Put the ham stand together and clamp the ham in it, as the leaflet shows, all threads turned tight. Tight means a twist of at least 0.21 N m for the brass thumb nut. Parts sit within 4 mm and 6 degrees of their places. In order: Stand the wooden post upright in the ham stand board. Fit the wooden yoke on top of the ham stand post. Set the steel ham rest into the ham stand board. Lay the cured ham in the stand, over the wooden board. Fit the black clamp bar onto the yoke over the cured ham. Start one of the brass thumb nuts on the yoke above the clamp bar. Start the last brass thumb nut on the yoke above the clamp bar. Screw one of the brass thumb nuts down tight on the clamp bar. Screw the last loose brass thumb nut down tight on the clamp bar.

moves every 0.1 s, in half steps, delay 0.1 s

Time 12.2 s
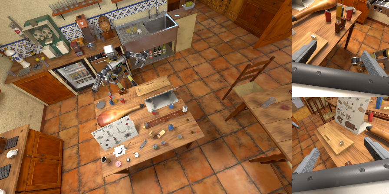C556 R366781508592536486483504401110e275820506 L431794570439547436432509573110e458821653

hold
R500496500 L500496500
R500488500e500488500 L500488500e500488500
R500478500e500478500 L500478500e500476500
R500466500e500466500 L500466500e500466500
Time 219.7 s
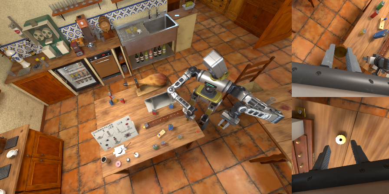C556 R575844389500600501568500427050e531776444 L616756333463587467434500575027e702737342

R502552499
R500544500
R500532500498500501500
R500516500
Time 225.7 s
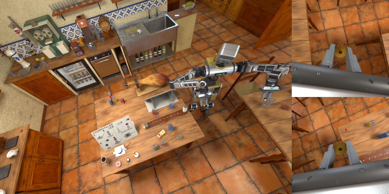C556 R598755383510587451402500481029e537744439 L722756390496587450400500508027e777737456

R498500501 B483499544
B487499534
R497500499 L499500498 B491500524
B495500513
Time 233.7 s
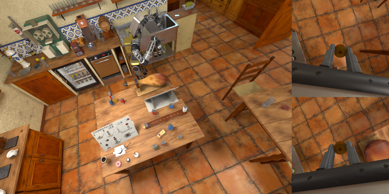C556 R518756587550586504507500400029e455745534 L527756711549587490480500402027e468737774

B432502460
B435502462
B439502465
B443502467
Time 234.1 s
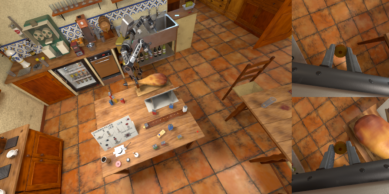C556 R475755578551586497494500400029e401744534 L500756700547587483467500406027e449737770

L501500502 B449501470
B455501473
B461501477
B468501481
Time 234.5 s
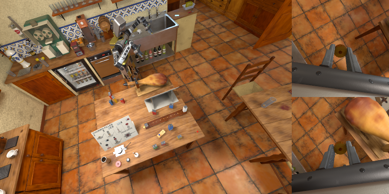C556 R447755576550586493485500401029e371744538 L483755695546587479459500409027e438737769

R503500503 L501500504 B475500486
B483500490
R504502499501500502500 B491500495
hold
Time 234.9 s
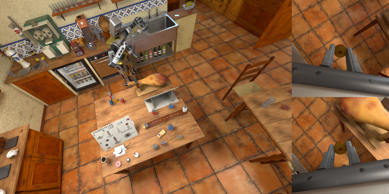C556 R435755576550586491481500402029e360744540 L474755693545587477456500410027e433737770

hold
hold
hold
hold
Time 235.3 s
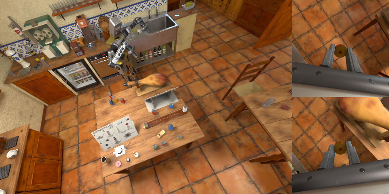C556 R435756575549587491482500402029e360744540 L475756693545587478456500410027e433737770

B498500496
B493500482
B487500465
R495498498 L497498497 B482501452
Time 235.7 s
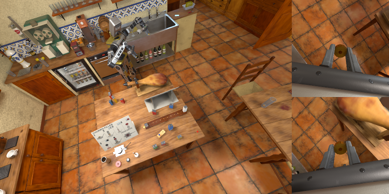C556 R431756573548587489478500402029e351744541 L474756690544587476453499412027e436737766

B481501451
B484501461
B492500480
B502500491
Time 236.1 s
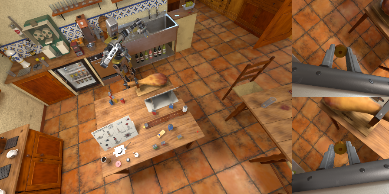C556 R411755567548586484467501406029e332744544 L469755677541587471442500418027e440737759

R504502500 L503502503 B512500488
B521500475
L501500497 B530499462
B538498451
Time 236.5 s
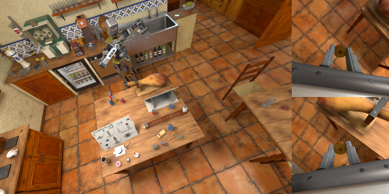C556 R410755561546587481461500408029e329744541 L474756668539587468438499422027e452737748

R500502496 L502500495 B544497442
B550497435
L499500496 B555497429
B558496424
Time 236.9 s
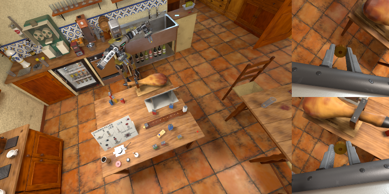C556 R406756543543587474448500415029e324745537 L486756639534587463427500432027e474737725

R499500498 B560495421
B561495420
B560496422
B557496425
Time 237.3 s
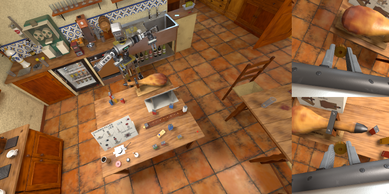C556 R395756517536587465430500429029e314745530 L495756592524587456413500451027e504737679

B554497430
B549497437
B542498445
R501498502 B534498454
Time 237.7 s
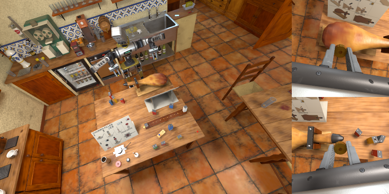C556 R380756495527587458415501447029e302745526 L493756545514587452404500472027e523737623

L500498504 B527499465
R501498504 B518500477
L501498504 B509500489
R503498503 L502498506
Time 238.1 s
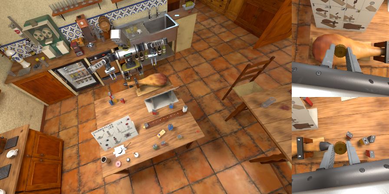C556 R372756487523587456411501455029e299744525 L490756526509587451402500481027e526737605

hold
hold
hold
R510506505498486507500
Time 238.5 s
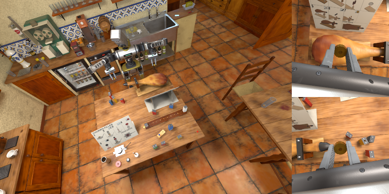C556 R372755487523587455411500455029e299744525 L490755527509587451402500481027e526737606

R524510512496468517500
R537516520495448526500
R544518522494436530500
R545520524493430533500
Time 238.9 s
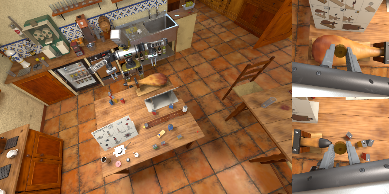C556 R378758490523588459427487433029e304744521 L490756527509587451402500481027e526737606

R543518524491428533500
R543516523490426531500
R542516521492426529500
R539516520493426528500
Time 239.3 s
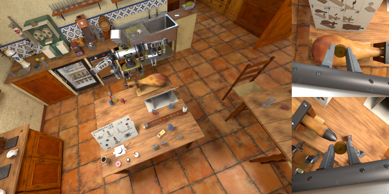C556 R386761494521591465470472409029e310744517 L490756527509587451402500481027e526737606

R537514520493424528500
R537512518493424526500e535492485
R536512516493424526500e534486487
R534512517492424524500e527478492
